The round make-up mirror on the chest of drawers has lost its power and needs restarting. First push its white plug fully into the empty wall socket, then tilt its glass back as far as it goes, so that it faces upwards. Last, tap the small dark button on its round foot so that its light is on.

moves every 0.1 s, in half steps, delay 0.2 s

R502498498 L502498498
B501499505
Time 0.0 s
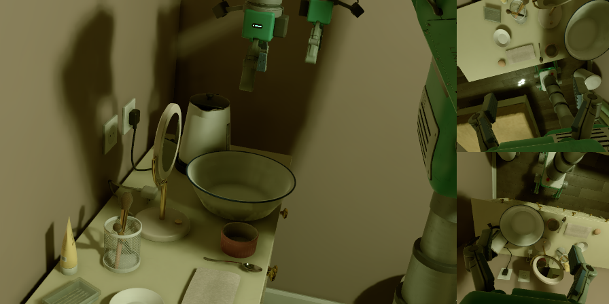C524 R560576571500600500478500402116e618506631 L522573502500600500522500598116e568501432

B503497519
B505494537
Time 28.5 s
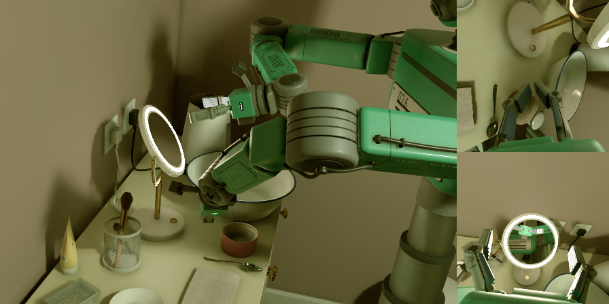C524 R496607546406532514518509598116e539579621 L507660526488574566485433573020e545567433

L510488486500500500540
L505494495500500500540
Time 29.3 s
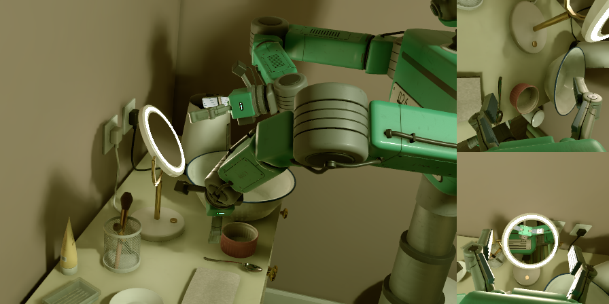C524 R496607546406532514518509598116e539579621 L510657522488574566486433573116e547563428

hold
hold
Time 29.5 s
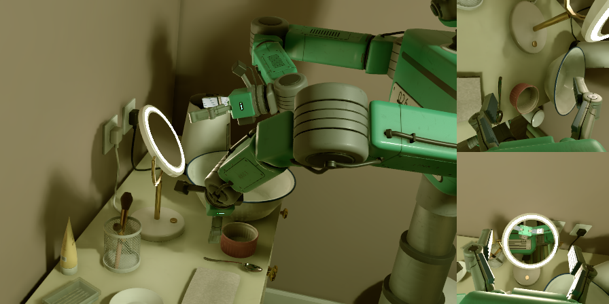C524 R496607546406532514518509598116e539579621 L510657522489574566486433573116e547563428

hold
hold
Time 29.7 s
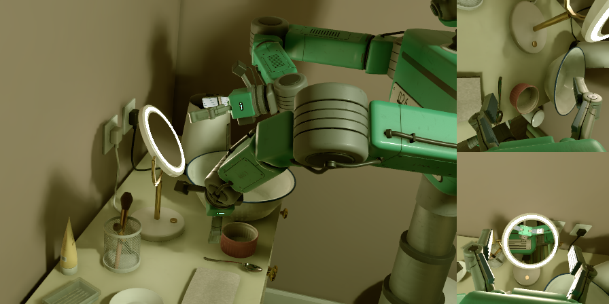C524 R496607546406532514518509598116e539579621 L510657522489574566486433573116e547563428

hold
hold
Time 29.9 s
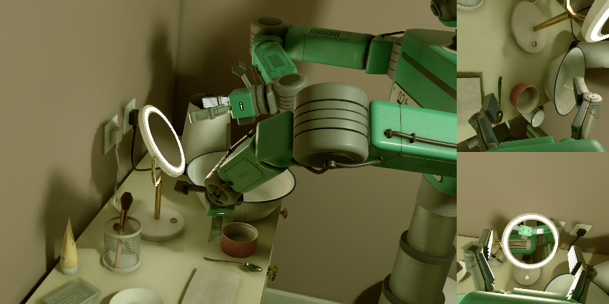C524 R496607546406532514518509598116e539579621 L510657522489574566486433573116e547563428

done
